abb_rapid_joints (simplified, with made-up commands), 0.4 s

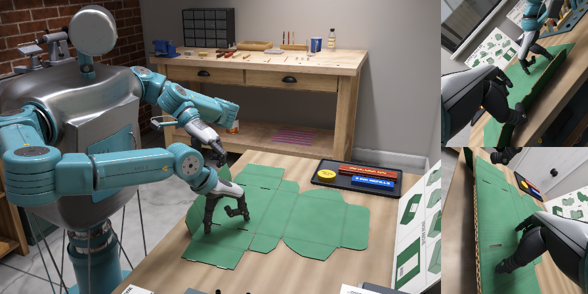R joints 108 39 -101 97 88 -44 8, 580 -105 19, 0 0 -100, 63 78 0, 62, tips 15 -6 124, 15 99 125, 6 44 74. L joints 80 21 -65 130 30 -105 68, 481 18 88, 23 -6 -97, -94 25 -23, 28, tips 17 -17 106, 16 -76 108, 6 -44 74. Torso joints 201. Base. Camera 922 -822 563, -40 82 -40, 90 43 -4
T_ROB_R: MoveAbsJ [108.2,39.4,-101.5,96.8,88.2,-44.5,8.0], v10, fine, tool0;
T_ROB_R: g_MoveTo 62.4;
T_ROB_R: Set_thumb [15.3,-6.0,124.1];
T_ROB_R: Set_index [14.9,99.2,125.4];
T_ROB_R: Set_middle [6.1,43.7,74.0];
T_ROB_L: MoveAbsJ [79.8,20.6,-64.8,130.4,30.0,-105.1,68.4], v10, fine, tool0;
T_ROB_L: g_MoveTo 27.5;
T_ROB_L: Set_thumb [16.7,-17.3,106.4];
T_ROB_L: Set_index [16.3,-76.0,107.6];
T_ROB_L: Set_middle [6.4,-43.7,74.1];
Set_torso [200.6];
Set_base [0.0,0.0,0.0];

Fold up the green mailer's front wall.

T_ROB_R: MoveAbsJ [106.1,39.1,-102.1,96.2,86.5,-42.8,8.1], v40, fine, tool0;
T_ROB_R: Set_thumb [15.4,-5.5,124.1];
T_ROB_R: Set_index [14.9,99.7,125.8];
T_ROB_R: Set_middle [6.1,43.0,74.0];
T_ROB_L: MoveAbsJ [75.0,22.1,-69.8,129.0,22.8,-100.3,69.7], v150, fine, tool0;
T_ROB_L: g_MoveTo 27.7;
T_ROB_L: Set_thumb [16.6,-16.9,106.2];
T_ROB_L: Set_index [16.3,-76.2,107.6];
T_ROB_L: Set_middle [6.4,-43.7,74.3];
Set_base [0.1,0.0,0.0];
